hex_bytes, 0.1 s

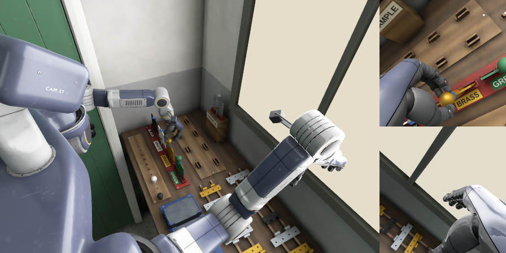R 314 491 377, 0 100 0, 83 0 55, 96, tips 15 -12 123, 21 106 124, 4 106 125, -13 107 122, -28 104 102. L -93 758 768, -36 91 -19, -81 -41 -42, 18, tips 17 -28 124, 24 -61 126, 6 -62 125, -10 -43 56, -22 -42 51. Base. Camera 1749, 0 66 75, 100 0 0

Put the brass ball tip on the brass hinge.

80080080080080080000080080080080080080080080080080080080080080080081080380280A6E9A6EF59800800800800800800800800800800800800800800800800800800
